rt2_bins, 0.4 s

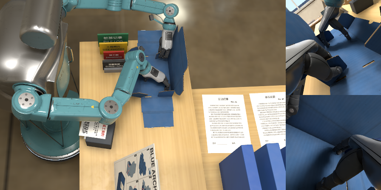R 559 62 16, 2 0 -100, 97 -24 2, 90, tips 15 -5 125, 21 99 125, 5 100 125. L 570 213 32, -14 -21 -97, -23 96 -17, 0, tips 21 -41 123, 20 -54 126, 4 -50 124. Base. Camera 479 -662 1453, 2 41 -91, 99 10 6

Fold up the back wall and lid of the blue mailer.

0 128 128 128 128 128 128 26 128 128 128 128 128 128 127 128 128 129 127 113 128 135 128 255 127 127 128 128 127 128 128 128 128 128 128 128
